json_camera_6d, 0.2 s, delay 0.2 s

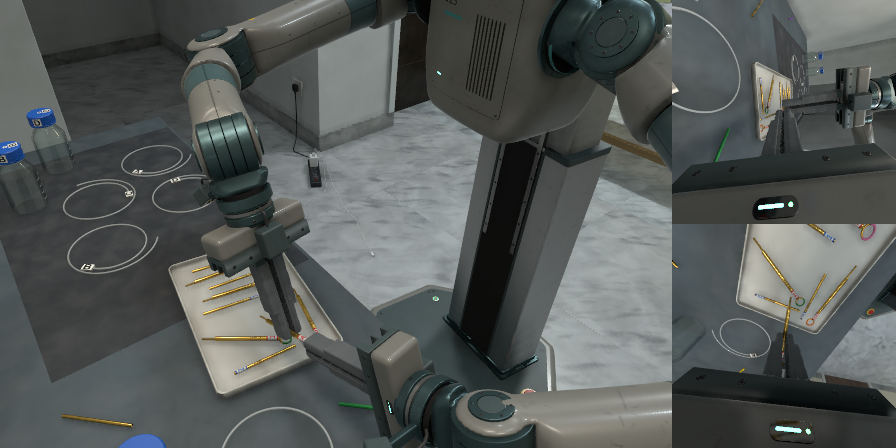R -67 141 700, 24 90 37, 73 -42 55, 6. L -24 158 653, -64 -14 75, -24 -90 -37, 3. Base. Camera 1425, 0 -80 -61
{"right": {"position": [-0.067, 0.141, 0.700], "rotation": [-0.644, -0.142, 0.752, 0.727, -0.417, 0.545], "gripper": 0.006}, "left": {"position": [-0.024, 0.158, 0.653], "rotation": [-0.729, 0.418, -0.542, -0.236, -0.897, -0.374], "gripper": 0.003}, "base": [0.000, 0.000, 0.000]}

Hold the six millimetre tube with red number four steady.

{"right": {"position": [-0.067, 0.141, 0.700], "rotation": [-0.644, -0.142, 0.752, 0.727, -0.417, 0.545], "gripper": 0.000}, "left": {"position": [-0.025, 0.159, 0.655], "rotation": [-0.728, 0.418, -0.544, -0.236, -0.897, -0.373], "gripper": 0.024}, "base": [0.000, 0.000, 0.000]}
